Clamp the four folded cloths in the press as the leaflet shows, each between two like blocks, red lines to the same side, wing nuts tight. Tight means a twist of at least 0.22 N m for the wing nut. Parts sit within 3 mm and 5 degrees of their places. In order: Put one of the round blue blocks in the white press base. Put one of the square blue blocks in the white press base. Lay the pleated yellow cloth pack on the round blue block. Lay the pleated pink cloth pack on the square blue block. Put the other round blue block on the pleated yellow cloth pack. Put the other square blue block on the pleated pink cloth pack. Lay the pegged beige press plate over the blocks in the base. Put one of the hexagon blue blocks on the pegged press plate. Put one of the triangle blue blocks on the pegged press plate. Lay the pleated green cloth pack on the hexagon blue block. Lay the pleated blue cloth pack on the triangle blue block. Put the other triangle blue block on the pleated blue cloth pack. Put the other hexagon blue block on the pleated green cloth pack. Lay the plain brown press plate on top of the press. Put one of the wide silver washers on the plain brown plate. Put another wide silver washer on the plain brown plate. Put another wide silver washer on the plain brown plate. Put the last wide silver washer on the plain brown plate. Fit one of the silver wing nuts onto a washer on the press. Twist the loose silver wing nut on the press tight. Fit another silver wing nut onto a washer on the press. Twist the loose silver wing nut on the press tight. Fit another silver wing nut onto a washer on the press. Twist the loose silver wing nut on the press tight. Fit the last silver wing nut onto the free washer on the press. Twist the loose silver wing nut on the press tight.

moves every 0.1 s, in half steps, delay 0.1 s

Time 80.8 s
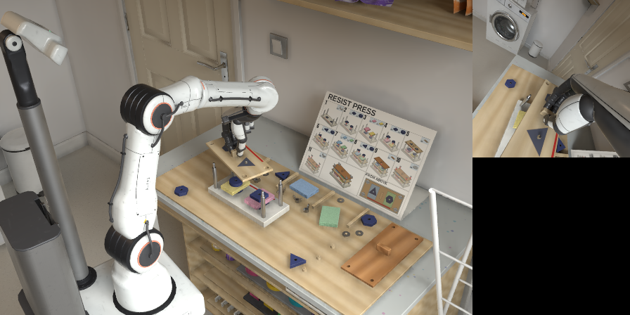C534 R487749627502600502446499584008t522552676i534581678m509581678r486560580l469559573e440654531

R524508453496474503500
R515510469496482501500
R507512483496490501500
R503508491
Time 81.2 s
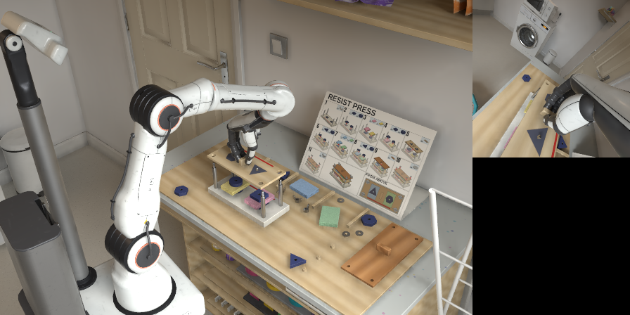C534 R491751619501600501432500573008t522552676i534581678m509581678r486560580l469559573e444656533

hold
R499498496498500500500
hold
hold
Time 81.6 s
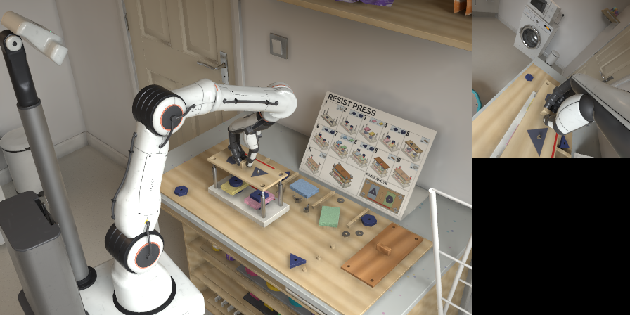C534 R492752619500600500431500573008t522552676i534581678m509581678r486560580l469559573e444656533

hold
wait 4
R500498498502500502500
R499500496505500503500
R499504496504500501500
